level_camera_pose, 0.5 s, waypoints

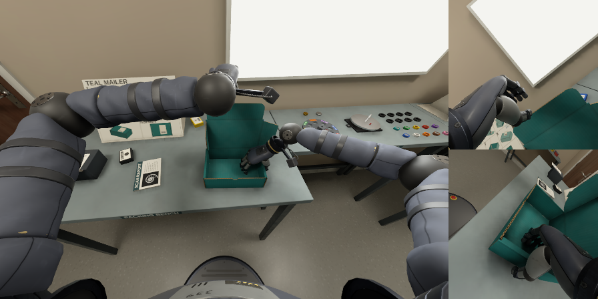R 133 540 366, 6 100 2, -100 6 -2, 62, tips 15 8 124, 20 84 125, 5 87 125, -12 86 121, -27 88 109. L 21 228 445, 6 81 58, -9 59 -80, 26, tips 15 -26 124, 21 -67 126, 4 -67 125, -12 -68 122, -28 -70 109. Base. Head 0 48. Camera 1410, 0 74 67, 100 0 0
R533635341506600502400506498062t500500500i500500500m500500500r500500500l500500500 L505557361506581558491559420026t500500500i500500500m500500500r500500500l500500500 B500500500 E500500

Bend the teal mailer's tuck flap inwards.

R535639341510599500401510498063i500501500m499500501r500501500 L506570365504582558494558419026m500501500
